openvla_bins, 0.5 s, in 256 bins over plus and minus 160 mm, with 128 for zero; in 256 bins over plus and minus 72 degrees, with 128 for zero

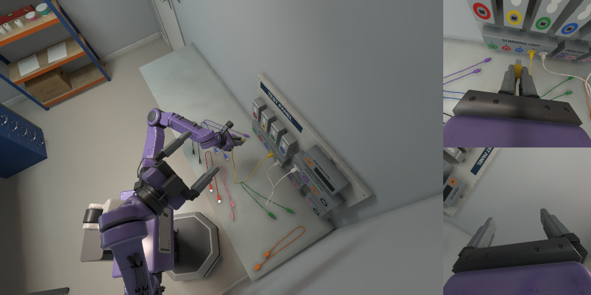R -51 16 505, 64 -65 42, -57 -76 -30, 94. L 88 -31 1094, 71 2 70, 43 78 -46, 15. Base. Camera 1235, -12 -45 -89

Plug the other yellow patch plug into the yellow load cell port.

128 128 128 128 128 128 255 174 100 143 129 128 126 0 128 128 128
